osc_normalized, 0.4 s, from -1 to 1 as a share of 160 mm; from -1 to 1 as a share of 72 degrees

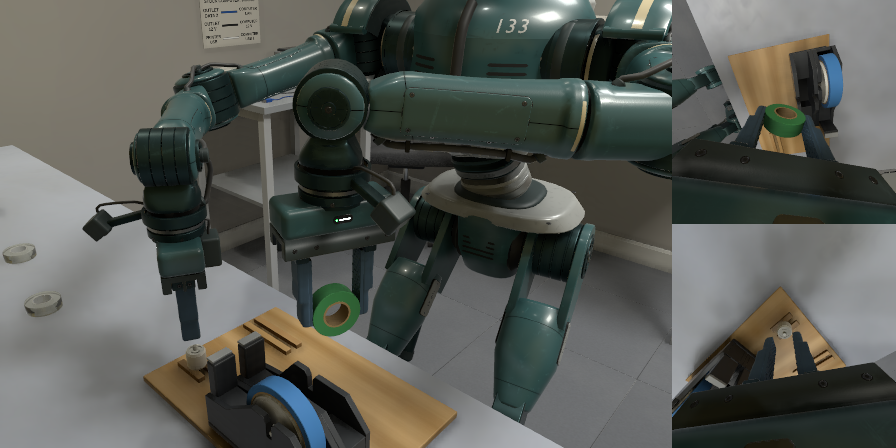R 562 -131 82, 0 1 -100, -57 -82 -1, 25. L 526 61 161, -1 -1 -100, 86 -50 0, 49. Base. Camera 902 349 466, -73 -55 -41, -60 80 0

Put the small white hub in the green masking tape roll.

[-0.015, 0.008, -0.143, 0.000, 0.000, 0.000, 0.74, 0.000, 0.000, 0.000, 0.000, 0.000, 0.000, 0.28, 0.000, 0.000, 0.000]
